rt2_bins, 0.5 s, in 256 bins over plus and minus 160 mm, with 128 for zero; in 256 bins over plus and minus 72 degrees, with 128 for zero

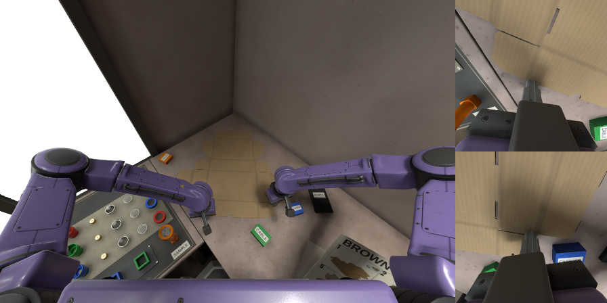R 404 -200 15, 0 0 -100, 33 -94 0, 0. L 346 94 15, 1 0 -100, 13 -99 0, 0. Base. Head 0 52. Camera 125 1 734, 62 0 -79, 0 -100 0

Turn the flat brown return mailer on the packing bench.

0 125 125 135 128 128 123 254 134 140 136 128 128 126 255 128 128 128 128 128
